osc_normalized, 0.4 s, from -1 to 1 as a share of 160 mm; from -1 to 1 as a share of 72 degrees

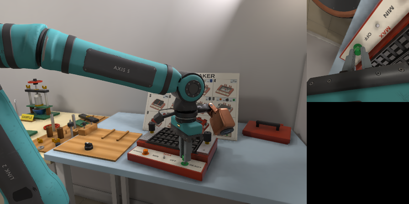R 208 -325 54, 0 0 -100, 87 50 0, 16. Camera -349 -310 368, 96 14 -24, 14 -99 -2

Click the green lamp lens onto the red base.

[-0.004, 0.000, -0.061, 0.000, 0.000, 0.000, 1.00]
